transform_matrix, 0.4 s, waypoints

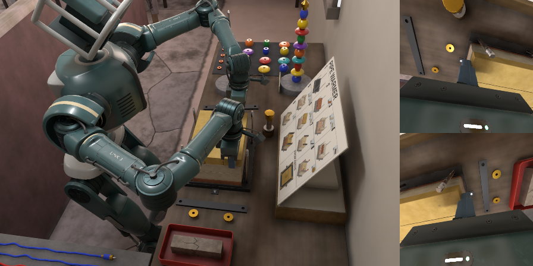R 456 -113 122, 0 -2 -100, 0 -100 2, 0. L 455 132 122, 1 2 -100, 1 -100 -2, 0. Base. Camera 572 -861 955, -20 71 -68, 98 19 -9
right matrix: 1.000 -0.004 0.000 0.456 -0.004 -1.000 -0.018 -0.113 0.001 0.018 -1.000 0.122; gripper: 0.000
left matrix: 1.000 0.007 0.006 0.455 0.006 -1.000 0.020 0.132 0.006 -0.020 -1.000 0.122; gripper: 0.000
base: 0.000 0.000 0.000

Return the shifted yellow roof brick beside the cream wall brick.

right matrix: 1.000 -0.001 0.001 0.455 -0.001 -1.000 0.001 -0.115 0.001 -0.001 -1.000 0.122
left matrix: 1.000 0.001 0.009 0.454 0.001 -1.000 0.003 0.138 0.009 -0.003 -1.000 0.122
